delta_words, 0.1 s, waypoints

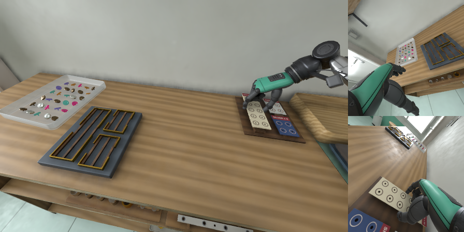R 314 317 392, -1 100 1, -98 -2 18, 36, tips 15 13 125, 15 83 125, 6 44 69, -10 40 61, -21 40 55. L -415 154 71, 0 100 0, 10 0 -100, 96, tips 15 12 123, 21 -106 124, 4 -106 125, -13 -107 122, -28 -104 102. Base. Head -6 26. Camera 355, 2 68 73, 100 -3 0

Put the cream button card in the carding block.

R left 57 up 13 near 9 tipnear 1 close 15t500504499i500496500m500500501r500500500l501499501 L right 1 tipaway 0 B500500501 E499501
